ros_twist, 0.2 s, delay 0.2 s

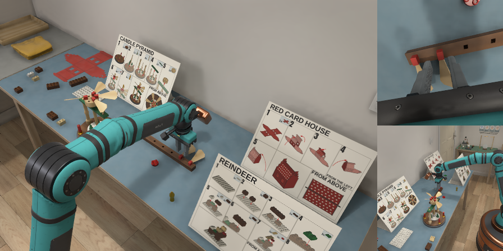R 796 -131 64, 0 0 -100, 29 96 0, 30. Base. Camera -66 -524 1081, 68 29 -68, 40 -91 1

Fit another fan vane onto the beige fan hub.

twist: {linear: {x: -0.002, y: 0.002, z: -0.014}, angular: {x: 0.00, y: 0.00, z: 0.00}}
gripper: {position: 0.030}
cmd_vel: {linear: {x: 0.000, y: 0.000}, angular: {z: 0.00}}
